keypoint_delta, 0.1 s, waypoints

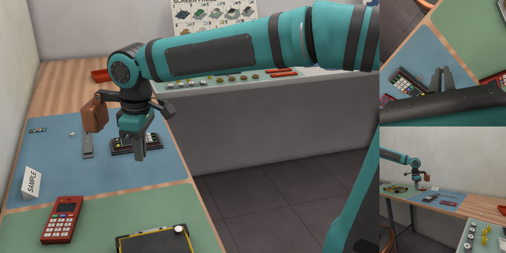R -119 481 713, 0 100 0, -22 0 -98, 8. Camera 1372, 0 49 87, 100 0 0

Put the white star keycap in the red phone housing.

R500500530504500494497500506
